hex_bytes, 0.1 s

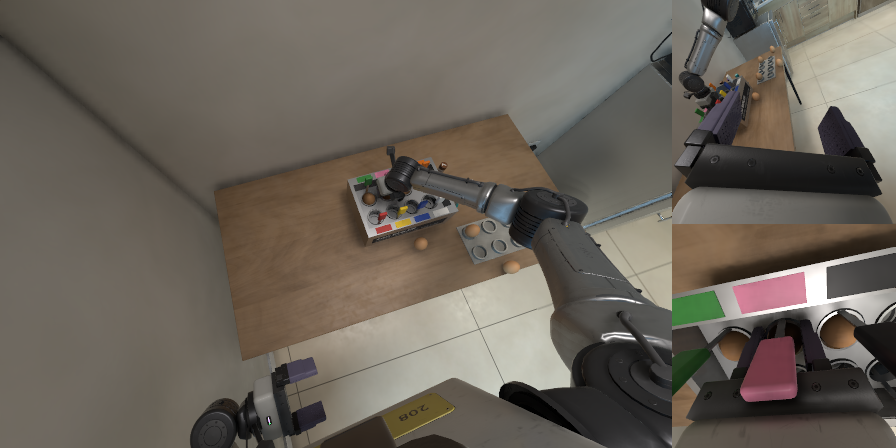R 169 799 413, -7 97 23, 96 0 29, 38. L -43 589 -123, 94 18 28, 15 54 -83, 94. Base. Camera 900, 0 94 34, 100 0 0

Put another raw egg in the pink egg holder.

8008008008008008006EE800800800800800800000800800800
